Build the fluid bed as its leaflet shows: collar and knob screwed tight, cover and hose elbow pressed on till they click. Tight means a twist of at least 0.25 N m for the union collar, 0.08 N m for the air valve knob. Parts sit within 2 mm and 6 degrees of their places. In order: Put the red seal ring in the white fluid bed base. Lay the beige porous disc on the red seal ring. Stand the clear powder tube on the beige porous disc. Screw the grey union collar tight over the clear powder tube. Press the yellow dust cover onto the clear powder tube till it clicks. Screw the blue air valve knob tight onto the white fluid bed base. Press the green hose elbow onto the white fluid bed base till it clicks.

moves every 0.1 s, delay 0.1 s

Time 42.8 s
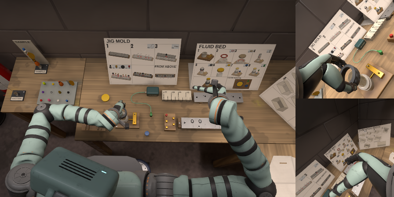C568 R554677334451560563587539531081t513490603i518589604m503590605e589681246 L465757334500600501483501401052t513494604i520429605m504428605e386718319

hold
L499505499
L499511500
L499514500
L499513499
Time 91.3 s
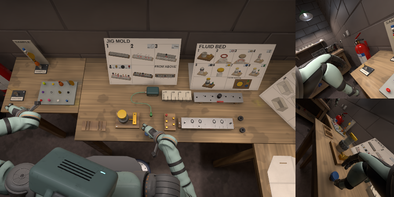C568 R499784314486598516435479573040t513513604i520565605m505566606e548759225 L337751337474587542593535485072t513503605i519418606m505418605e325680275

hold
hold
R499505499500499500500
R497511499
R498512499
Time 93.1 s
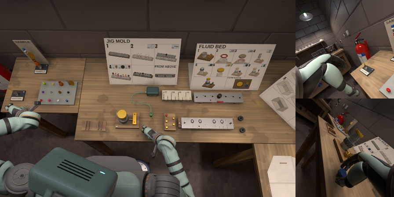C568 R498791314486598515434479572025t513520604i520557605m505558605e546759224 L337751337474587542593535485072t513503605i519418606m505418605e325680275

Rt500501500i500495500m500498500
R501498499i500499500
R501492499t500507498i499498499m500497499
R500485499t501514497i499496499m500495498
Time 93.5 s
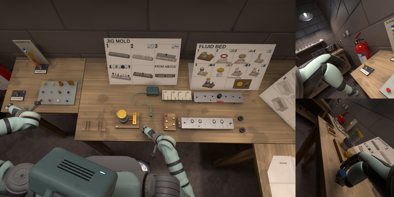C568 R498790314486598515434479572023t513520605i520555605m505556605e547759224 L337751337474587542593535485072t513503605i519418606m505418605e325680275

R500482500t501512497i499496499e501501504
R501483500t501511497i499494498m500494498
R501489499
hold
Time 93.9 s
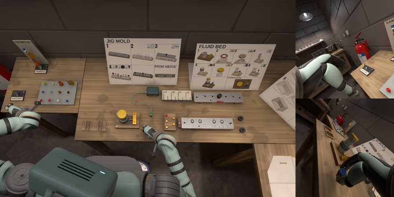C568 R498784314486598516434479572020t513522604i520554605m505556605e548759225 L337751337474587542593535485072t513503605i519418606m505418605e325680275

hold
hold
R498491501500494499500
R495483505500488499500
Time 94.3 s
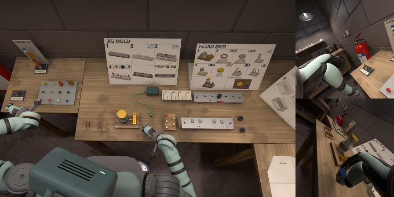C568 R497783314486598515431480570020t513522604i520554605m505556605e550758227 L337751337474587542593535486072t513503605i519418606m505418605e325680275

R487479513500487499500
R479479520500487499500t500511498i500495499
R474485523500486500500t500512497m500494498e499502551
R474491523500486500500t500514497i499494499m500493498e493501547
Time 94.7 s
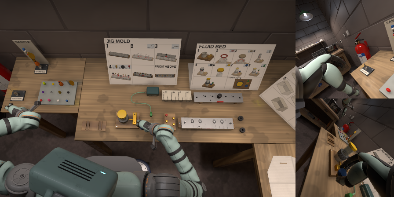C568 R489775322485598512418481554020t513522604i520554605m505556605e553758247 L337751337474587542593535485072t513503605i519418606m505418605e325680275

R478497519500487500500t501515496i499493498m500492497
R483502514501487500500t501516496
R490505508501487500500
R496506504501488500500
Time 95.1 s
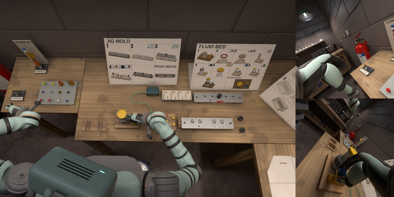C568 R481776328483598509409481536019t513522604i521554605m505555605e551757261 L337751337474587542593535485072t513503605i519418606m505418605e325680275

R500503501501492501500t501513496i498494498m500493497
Rt501510497i499496499m500494498
R501499499500500500500
R500499499
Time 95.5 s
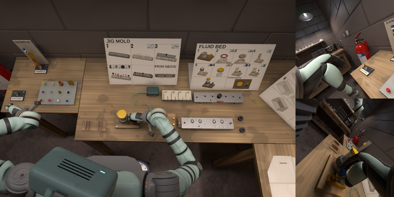C568 R481777329482598508406480529020t513522604i520554605m506555605e551756263 L337751337474587542593535485072t513503605i519418606m505418605e325680275

hold
hold
hold
R500501499499500499500
R500504498498500498500
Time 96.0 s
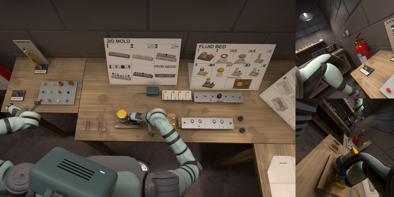C568 R480778329483598507406481530020t513522604i521554605m506555605e551756264 L337751337474587542593535485072t513503605i519418606m505418605e325680275

R500506498
R500506499
R500505499
R501504499
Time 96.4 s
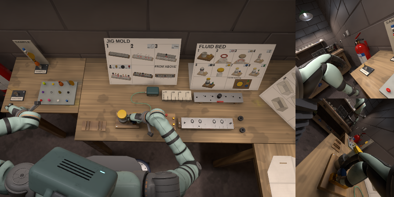C568 R480781329484599506406483530020t513522604i521554605m506555605e550757263 L337751337474587542593535485072t513503605i519418606m505418605e325680275

R501502499
hold
R500499499t501512497i499495499
Rt501511498i499496499
hold
Rt501513497i499495499
Rt501514496i499494498m499493497
Rt502522493i498491497m499489496e517487510
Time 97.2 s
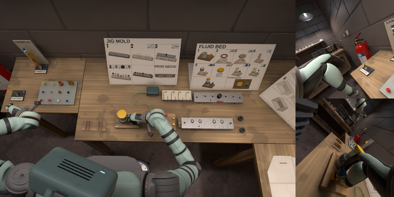C568 R480782329484599506406483530020t513522604i520553605m506556605e550757263 L337751337474587542593535485072t513503605i519418606m505418605e325680275

Rt503526490i498489496m499487495e535469522
R500499499t503523492i498491497m500489496e537460527
Rt502520493i499493497m500491496e531458528
Rt503522492i498491497m501490496e524457529
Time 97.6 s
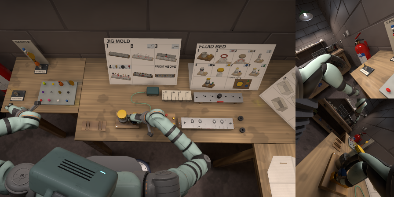C568 R480782329485599507406483530018t513523604i520552605m504555605e565741274 L337750337474587542593535485072t513503605i519418606m505418605e325680275

Rt503524491i498490496m500489495e518456529
Rt503525490i498489496m500488495e512457529
Re506459528
Re501460528
